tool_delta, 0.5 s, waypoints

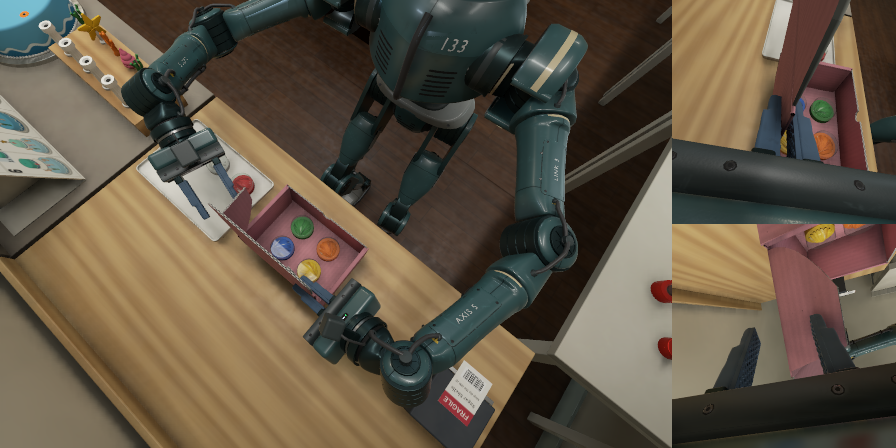R -193 518 204, 47 48 -74, 84 2 55, 50. L -36 518 57, -66 50 56, 65 1 76, 7. Base. Camera 698, 3 95 31, 100 -3 0

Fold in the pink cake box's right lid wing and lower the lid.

R477522550476500474500 L500509502506500510497 B500500500
